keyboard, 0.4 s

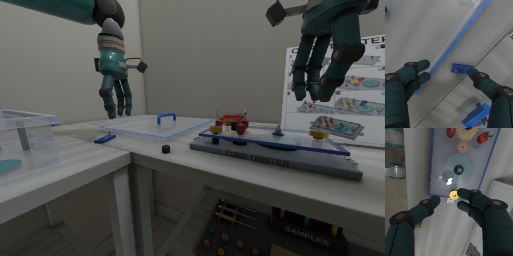R 198 -13 228, 1 100 3, 27 -3 96, 27, tips 0 -23 146, 12 21 147, -12 21 147. L -202 33 378, 0 100 -1, 11 -1 -99, 62, tips 0 40 145, 12 -39 147, -12 -39 147. Base. Head 28 12. Camera 104, 0 21 98, 100 0 0

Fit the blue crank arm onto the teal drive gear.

R> d57 f6 s73 k1
